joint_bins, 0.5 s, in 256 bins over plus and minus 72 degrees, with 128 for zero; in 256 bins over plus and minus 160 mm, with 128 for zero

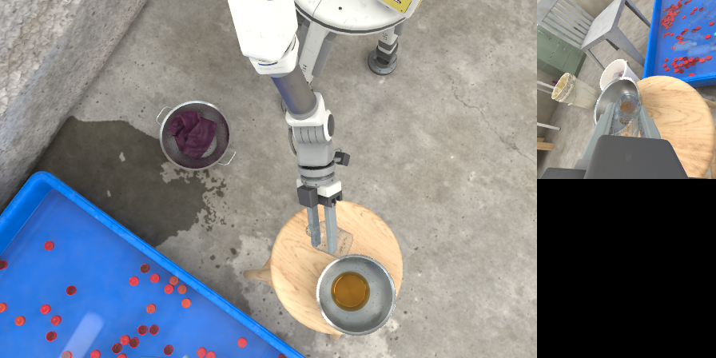R joints 4 62 27 116 -19 -43 28, 545 281 537, 62 58 -52, 12 -73 -68, 31. Torso joints 11. Camera 612 201 1438, -12 -9 -99, -57 82 -1

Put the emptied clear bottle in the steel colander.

122 122 102 143 150 122 105 82 128
